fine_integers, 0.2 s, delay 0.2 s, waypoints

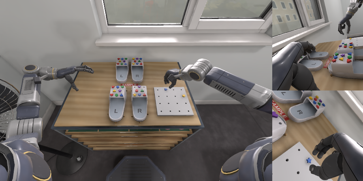R 542 -199 127, 2 1 -100, 95 33 2, 23, tips 15 28 125, 24 65 126, 6 65 126, -9 40 66, -22 39 59. L 543 297 157, -8 -65 -76, -52 68 -53, 96, tips 15 23 117, 21 -116 118, 4 -117 119, -12 -117 115, -28 -114 95. Base. Head 0 52. Camera 109 0 623, 61 0 -79, 0 -100 0
54236,-19901,12744,18186,25523,257,2255,1538,2787,12493,2366,6548,12581,611,6537,12553,-948,4044,6562,-2159,3926,5941,54279,29730,15676,6958,-26351,9416,9600,1523,2313,11733,2137,-11590,11801,403,-11685,11945,-1223,-11703,11536,-2774,-11410,9504,0,0,0,-25,9064

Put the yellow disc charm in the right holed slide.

52806,-29194,11573,20969,23254,181,2321,1549,2739,12514,2364,6555,12579,609,6544,12550,-948,4043,6569,-2145,3928,5950,54272,29780,15645,6926,-26300,9355,9561,1509,2301,11737,2141,-11659,11726,408,-11689,11940,-1315,-11714,11530,-2766,-11389,9472,-10,26,0,-59,9071
